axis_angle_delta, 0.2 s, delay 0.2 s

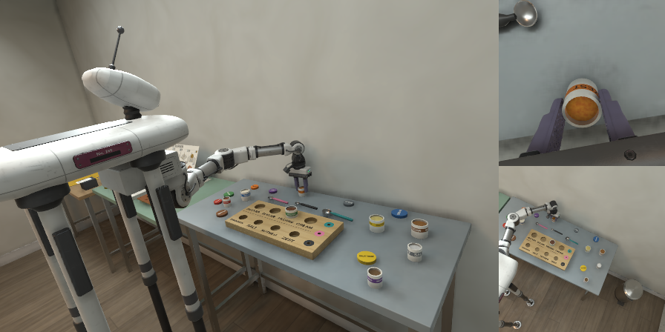R 880 -120 38, 0 -2 -100, 0 100 -2, 39. Base. Camera -244 -923 649, 66 68 -31, 67 -72 -16

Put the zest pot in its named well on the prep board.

position: -2.0 -1.0 4.9; rotation: 0.64 0.43 -0.63 0.1; gripper: 2.9
base: 0.0 0.0 0.0
